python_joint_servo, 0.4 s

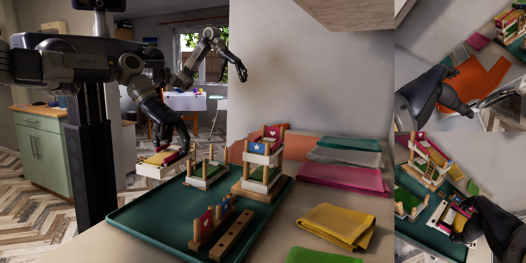R joints 52 99 -88 118 64 -72 70, 464 -152 158, 1 0 -100, 100 5 1, 68, tips 15 5 124, 24 88 125, 7 88 125, -10 41 57, -22 41 52. L joints 96 85 -41 101 92 -102 3, 349 453 311, 0 0 -100, -100 0 0, 96, tips 15 12 123, 21 -106 124, 4 -106 125, -13 -107 122, -28 -104 102. Torso joints 616. Base. Camera 888 -669 374, -53 81 -25, 84 54 -1
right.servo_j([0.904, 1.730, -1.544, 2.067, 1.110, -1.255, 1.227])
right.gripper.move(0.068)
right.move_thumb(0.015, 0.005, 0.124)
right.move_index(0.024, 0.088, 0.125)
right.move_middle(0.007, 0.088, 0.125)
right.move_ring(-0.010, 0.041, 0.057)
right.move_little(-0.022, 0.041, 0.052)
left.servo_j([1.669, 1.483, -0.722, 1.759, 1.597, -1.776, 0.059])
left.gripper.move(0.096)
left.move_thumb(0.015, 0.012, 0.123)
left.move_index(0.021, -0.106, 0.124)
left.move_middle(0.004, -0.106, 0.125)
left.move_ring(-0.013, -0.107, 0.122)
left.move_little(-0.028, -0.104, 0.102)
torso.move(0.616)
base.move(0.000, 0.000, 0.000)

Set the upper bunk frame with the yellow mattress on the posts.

right.servo_j([0.537, 1.800, -1.493, 1.924, 1.171, -1.444, 1.410])
right.gripper.move(0.053)
right.move_thumb(0.018, 0.036, 0.121)
right.move_index(0.023, 0.073, 0.125)
right.move_middle(0.006, 0.074, 0.123)
right.move_ring(-0.011, 0.042, 0.056)
right.move_little(-0.021, 0.041, 0.051)
left.servo_j([1.671, 1.480, -0.723, 1.762, 1.597, -1.775, 0.059])
torso.move(0.617)
